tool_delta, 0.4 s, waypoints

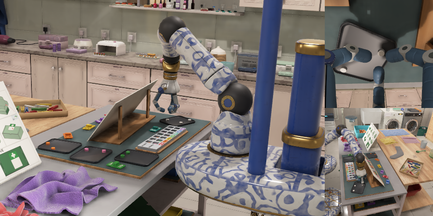R 44 547 1945, -3 100 2, -59 -3 81, 24, tips 0 -20 133, 17 10 133, -17 10 132. Base. Camera 608, 1 26 96, 100 -4 0

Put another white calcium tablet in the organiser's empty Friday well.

R490532533497500500501i500500500m500500500 B500500500
